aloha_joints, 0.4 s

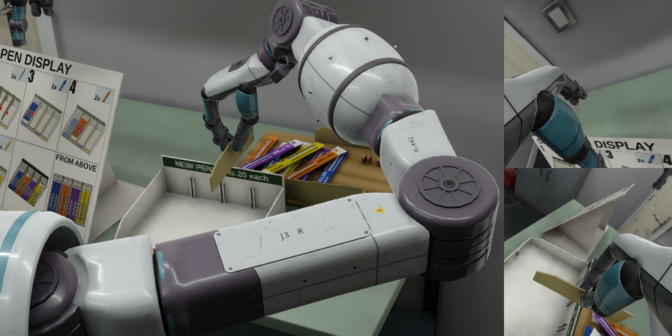R joints -39 104 88 105 124 -71 -45, 661 -356 146, 2 5 -100, 30 95 5, 0, tips 22 48 153, 30 66 154, 6 67 155. L joints 142 28 -73 96 72 -98 64, 783 6 321, 0 0 -100, -100 0 0, 119, tips 22 14 152, 30 -130 154, 6 -130 154. Torso joints 271. Base. Camera -589 -543 852, 85 10 -52, 9 -99 -5
[2.486, 0.490, -1.277, 1.676, 1.259, -1.712, 1.116, 1.00, 0.022, 0.014, 0.152, 0.030, -0.130, 0.154, 0.006, -0.130, 0.154, -0.685, 1.819, 1.542, 1.828, 2.167, -1.247, -0.785, 0.00, 0.022, 0.048, 0.153, 0.030, 0.066, 0.154, 0.006, 0.067, 0.155, 0.271, 0.000, 0.000, 0.000]

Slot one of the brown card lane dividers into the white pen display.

[2.486, 0.490, -1.277, 1.676, 1.258, -1.712, 1.116, 1.00, 0.022, 0.014, 0.152, 0.030, -0.130, 0.154, 0.006, -0.130, 0.154, -0.648, 1.832, 1.518, 2.039, 2.120, -1.131, -0.587, 0.00, 0.023, 0.064, 0.147, 0.030, 0.056, 0.150, 0.006, 0.062, 0.152, 0.271, 0.000, 0.000, 0.000]
